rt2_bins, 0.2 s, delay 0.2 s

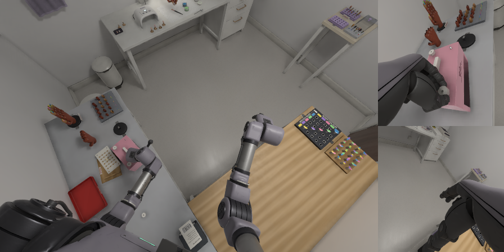R 597 -185 315, 0 0 -100, 100 0 0, 96, tips 15 -12 123, 26 105 124, 5 106 125, -16 106 122, -40 102 103. L 252 371 132, 1 0 -100, 16 -99 0, 16, tips 15 -29 124, 22 -60 125, 5 -61 125, -12 -42 56, -28 -40 51. Base. Camera 212 21 1052, 34 14 -93, 38 -93 0

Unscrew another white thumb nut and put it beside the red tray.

0 128 128 128 128 128 128 0 128 128 128 128 128 128 128 128 128 128 128 128 128 128 128 128 128 128 128 128 206 253 128 128 128 128 128 128 128 128 128 128 128 128 128 128 128 128 128 128
